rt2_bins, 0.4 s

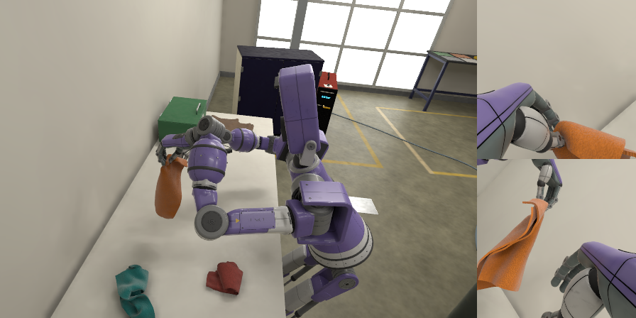R 533 -202 241, 50 50 -71, 50 50 71, 37, tips 15 21 124, 21 73 125, 4 73 125, -12 73 121. L 553 -1 392, 25 -4 -97, -95 17 -26, 2, tips 15 -46 124, 21 -65 124, 4 -62 126, -13 -57 122. Base. Camera 318 872 991, -1 -84 -54, -99 -5 9

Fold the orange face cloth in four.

0 128 128 128 128 128 128 156 128 128 128 128 128 128 128 128 128 128 128 128 128 128 128 128 128 128 255 128 128 128 128 128 128 128 128 128 128 128 128 128 128 128
